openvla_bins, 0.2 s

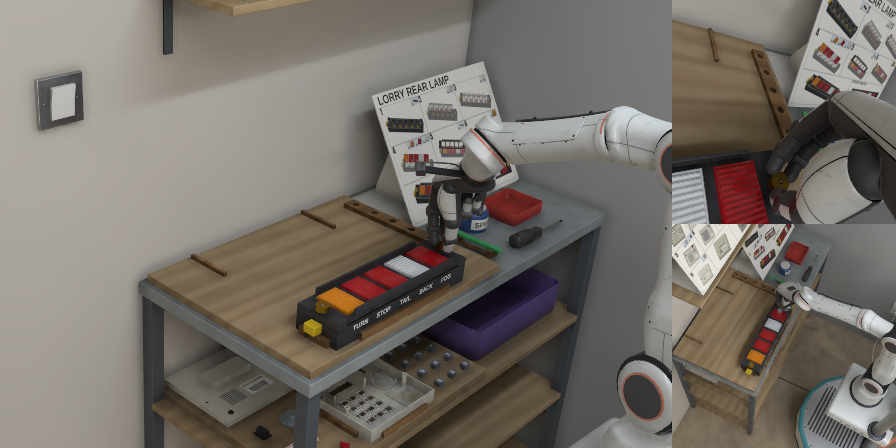R 207 34 1939, -8 89 45, -10 -45 89, 12, tips 16 51 175, 34 83 177, 9 86 178, -14 61 79, -31 59 72. Camera 969, 7 -89 -45

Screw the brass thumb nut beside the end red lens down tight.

127 128 128 126 154 142 1 129 128 128 128 128 128 128 128 128 128 128 128 128 128 128
